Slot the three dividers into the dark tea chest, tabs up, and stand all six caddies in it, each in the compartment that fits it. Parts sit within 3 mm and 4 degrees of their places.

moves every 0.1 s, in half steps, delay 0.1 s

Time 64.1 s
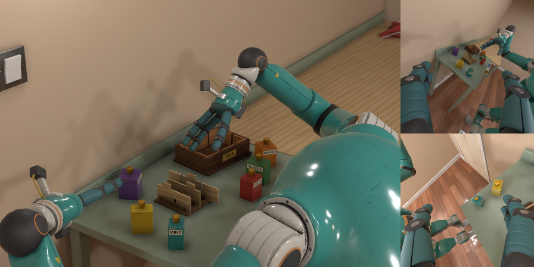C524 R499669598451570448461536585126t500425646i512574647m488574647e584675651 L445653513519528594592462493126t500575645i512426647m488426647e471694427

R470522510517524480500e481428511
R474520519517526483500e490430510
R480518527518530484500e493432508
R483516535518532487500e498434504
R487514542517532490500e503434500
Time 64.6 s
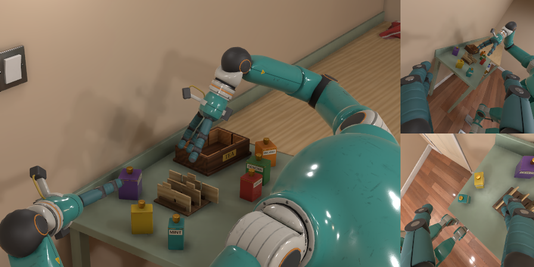C524 R492674603455585473490526596126t500425646i512574647m488574647e578656654 L445653513519528594592462493126t500575645i512426647m488426647e471695427

R491510549516532491500e507442500
R495508554514534495500e513446498
R499504556512534496500e515448497
R502500556513532498500e516452495 Le500500500
R504500556512532499500e515458494
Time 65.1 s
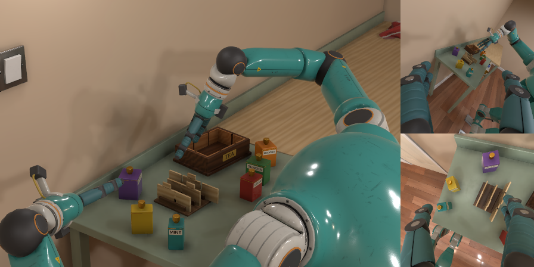C524 R490677618456590499522512597126t500425646i512574647m488574647e581640654 L445653513519528594592462493126t500575645i512426647m488426647e471694427

R507498557510530500500e517460493
R508496554508528501500e518468494
R510496550507526502500e518474494
R512494546505526504500e518478494
R513494540505522504500e518480494
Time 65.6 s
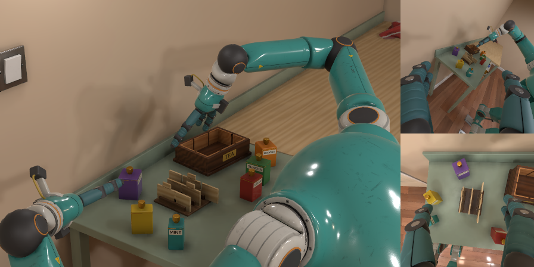C524 R492676634458589518548505588126t500425646i512574647m488574647e586630652 L445653513519528594592462493126t500575645i512426647m488426647e471695427

R512496536504518502500e514484495
R510496530504516502500e512486496
R508498524504512502500e510490497
R507498517501510502500e508492497
R504498512501506502500
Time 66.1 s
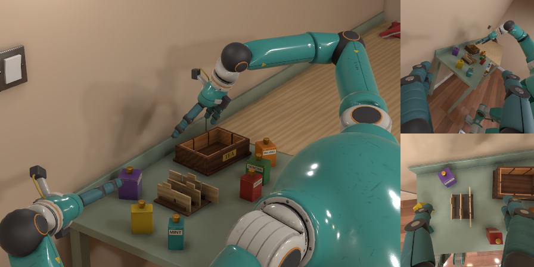C524 R495675642459587528561503580126t500425646i512574647m488574647e590626651 L445653513519528594592462493126t500575645i512426647m488426647e471694427

R502498506
R501500502500502500500
hold
hold
R500510500t500506500i500494500m500494500
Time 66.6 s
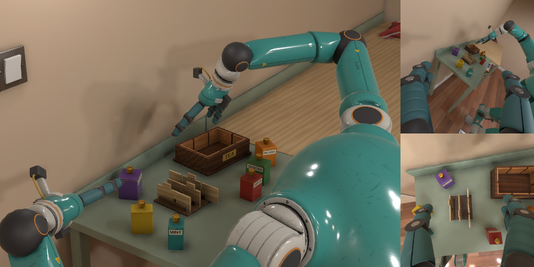C524 R496675644459587529563503578126t500425646i512574647m488574647e591626651 L445653513519528594592462493126t500575645i512426647m488426647e471695427

R500522500t500512500i500488500m500488500
R500528500
R500528500t500510499i500490499m500490499
R500528500t500507500i500489500m500489500
R500526500t500506500i500489500m500489500
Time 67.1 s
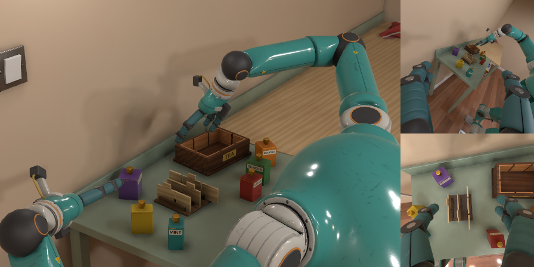C524 R496681644459587529563503578104t500439646i512560647m488560647e591627651 L445653513519528594592462493126t500575645i512426647m488426647e471695427

R500526500t500505500i500488500m500488500
R500528500t500506500i500489500m500489500
R500528500t500507500i500488500m500488500
R500526500500498500500t500508500i500488500m500488500
R500524500t500509500i500488500m500488500
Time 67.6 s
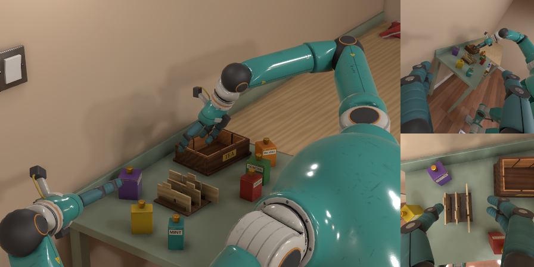C524 R496689644459587529563503578078t500448646i512543647m488543647e590630652 L445653513519528594592462493126t500575645i512426647m488426647e471695427

R500522500t500509500i500488500m500488500
R500514500t500509500i500488500m500488500
Rt500509500i500488500m500488500
Rt500511500i500488500m500488500
Rt500512500i500493500m500493500
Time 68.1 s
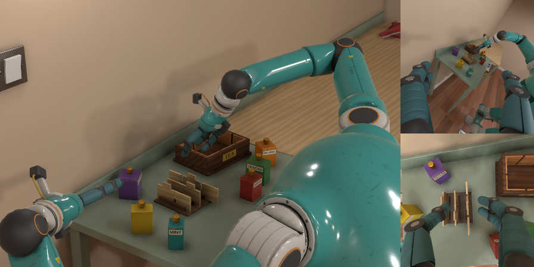C524 R495692644459587529562503578048t500461646i512526647m488526647e590631652 L445653513519528594592462493126t500575645i512426647m488426647e471695427

Rt500512500i500494500m500494500
Rt500513500i500496500m500496500
Ri500499500m500499500
Rt500508498i500492498m500492498
Rt500504500i500499500m500499500
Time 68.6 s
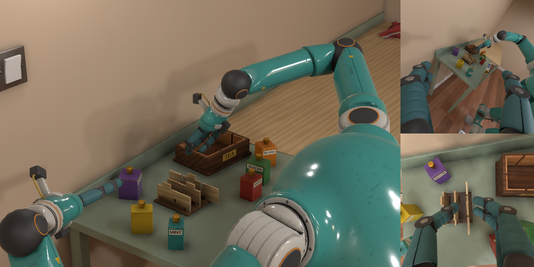C524 R495692644459587529562503578024t500478646i512518647m488518647e590631652 L445653513519528594592462493126t500575645i512426647m488426647e471695427

R500502500t500508497i500494498m500494498
R499516498t500502501i500502501m500502501
R496534498502500499500
R496554498
R496568498e480516503
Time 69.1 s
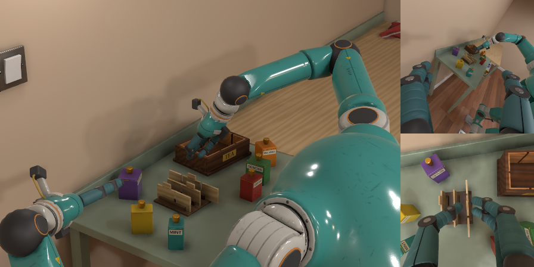C524 R495697643459587529562502578017t500482646i512516647m488516647e589633653 L445653513519528594592462493126t500575645i512426647m488426647e471695427

R498566497503500500500e484518505
R497554500503500500500
R500544500
R501530502
R502514499
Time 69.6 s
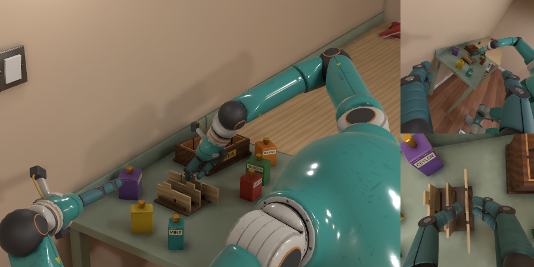C524 R494713643460586530562501578018t500482646i512517647m488517647e584638653 L445653513519528594592462493126t500575645i512426647m488426647e471694427

hold
hold
Rt500505500i500495500m500495500
Rt500506500i500494500m500494500
Rt500506500
Rt500506500i500494500m500494500
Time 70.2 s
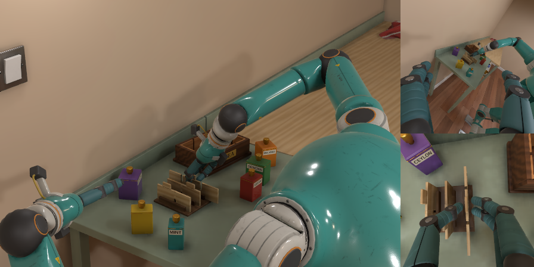C524 R495714643459586530562502578012t500485646i512514647m488514647e584639654 L445653513519528594592462493126t500575645i512426647m488426647e471694427

Rt500506500i500494500m500494500
Rt500506500i500494500m500494500
Rt500506497i500495498m500495498
Rt500518490i500486493m500486493
Rt500529481i500478487m500478487
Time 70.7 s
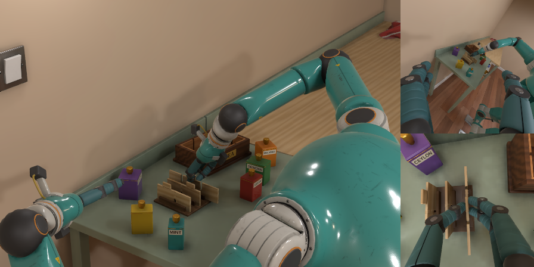C524 R495713643459586530562502578002t500490647i512509648m488509648e584639654 L445653513519528594592462493126t500575645i512426647m488426647e471694427

Rt500531478i500475485m500475485
Rt500531479i500475486m500475486
hold
Rt500530480
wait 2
R499480498
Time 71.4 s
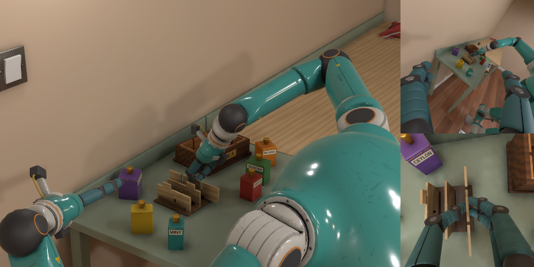C524 R495714643459586531562501578000t500492645i512508646m488508646e584639654 L445653513519528594592462493126t500575645i512426647m488426647e471694427

R498460501500502500500
R501448512500518500500
R506448525500536500500
R512458546499550498500
R515472564499560498500e483490497
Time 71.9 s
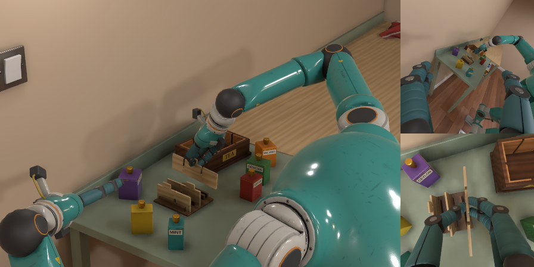C524 R495702647466586537576502565000t500492645i512508646m488508646e584636653 L445653513519528594592462493126t500575645i512426647m488426647e471694427

R519482576500562500500e479488495
R519486580502562499500e482498499
R520488585502562499500e479500498
R521492586499562498500e474506499
R521494586499562498500e469508498
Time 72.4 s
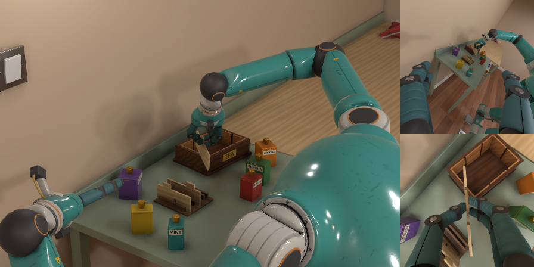C524 R501698669493586550599501512000t500492645i512508646m488508646e579634652 L445653513519528594592462493126t500575645i512426647m488426647e471695427

R520498585502562499500e465506496
R519498586502560499500
R518500581500560500500
R517502570500558500500
R512504556502550499500
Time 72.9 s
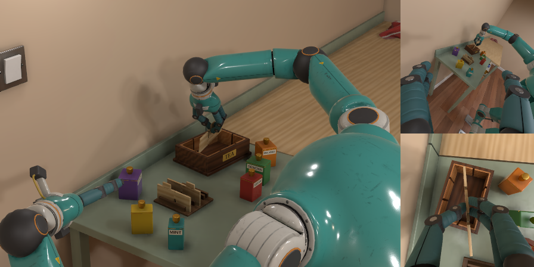C524 R507697692523587544589500454000t500492645i512508646m488508646e569637651 L445653513519528594592462493126t500575645i512426647m488426647e471695427

R507504537502538499500
R503504518503524500500
R502502506503512500500
hold
R498500501500500500500
